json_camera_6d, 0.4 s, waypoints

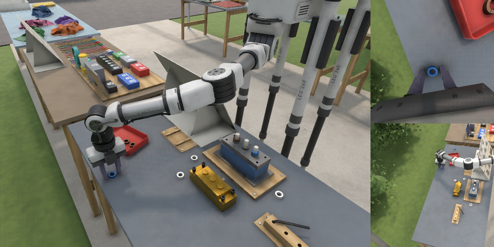R -251 168 839, 0 82 58, 81 -34 47, 38. Base. Camera 639, 0 -82 -58
{"arm": {"position": [-0.251, 0.168, 0.839], "rotation": [-0.581, -0.470, 0.664, 0.814, -0.337, 0.474], "gripper": 0.038}, "base": [0.000, 0.000, 0.000]}

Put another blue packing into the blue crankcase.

{"arm": {"position": [-0.250, 0.165, 0.837], "rotation": [-0.581, -0.470, 0.664, 0.814, -0.336, 0.474], "gripper": 0.018}, "base": [0.000, 0.000, 0.000]}
